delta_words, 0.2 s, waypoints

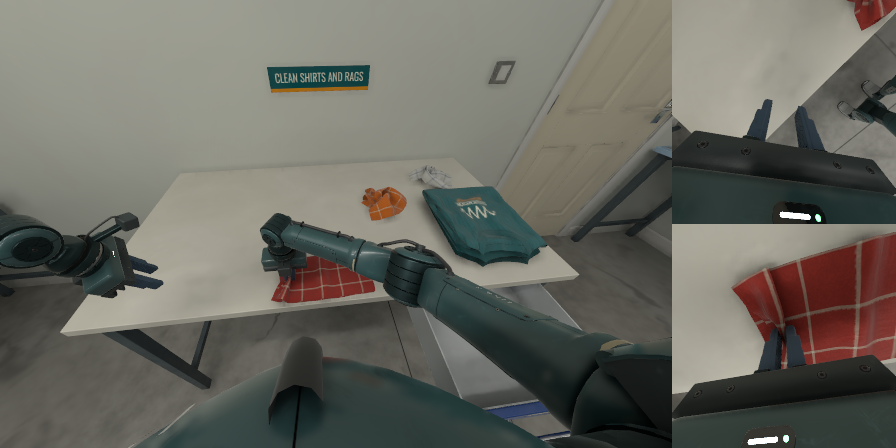R -136 563 379, -2 100 8, 99 1 12, 9. L -404 420 283, 13 93 35, 61 20 -77, 33. Base. Head -7 43. Camera 1380, 0 68 73, 100 0 0

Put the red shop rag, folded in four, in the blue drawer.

R right 4 up 14 tipnear 2 tipleft 1 close 3 L right 0 E499500
